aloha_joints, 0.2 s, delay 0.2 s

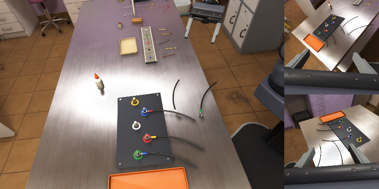R joints 68 -5 -13 112 50 80 45, 265 -455 248, 75 36 -55, 48 -87 9, 86. L joints -28 4 -9 115 38 39 74, 404 6 308, 28 -75 -60, -93 -6 -36, 110. Torso joints 534. Camera 764 -116 654, -33 -54 -78, -77 63 -11
[-0.481, 0.071, -0.157, 2.012, 0.668, 0.688, 1.284, 1.00, 1.184, -0.086, -0.234, 1.962, 0.873, 1.404, 0.790, 0.78, 0.534]

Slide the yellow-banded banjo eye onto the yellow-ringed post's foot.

[-0.482, 0.070, -0.157, 2.011, 0.667, 0.689, 1.287, 1.00, 1.046, 0.017, -0.116, 2.074, 1.135, 1.065, 0.714, 0.31, 0.534]
